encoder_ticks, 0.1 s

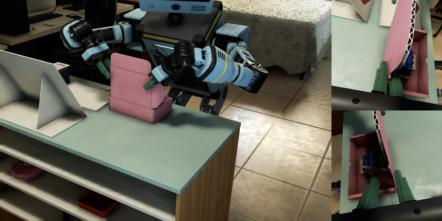R joints 120 34 -63 91 109 -76 -32, 568 -55 155, 2 70 -71, 100 -2 1, 29. L joints 121 40 -64 86 116 -81 -44, 583 125 154, -2 -70 -72, -100 3 0, 3. Torso joints 260. Base. Camera 1739 851 726, -78 -44 -44, -50 86 3
3415,2433,1335,3087,3284,1187,1686,29,3429,2503,1321,3023,3364,1125,1551,3,260,0,0,2048

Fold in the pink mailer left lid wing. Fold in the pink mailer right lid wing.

3434,2406,1312,3060,3291,1202,1690,19,3429,2502,1320,3024,3363,1125,1550,0,258,0,0,2048
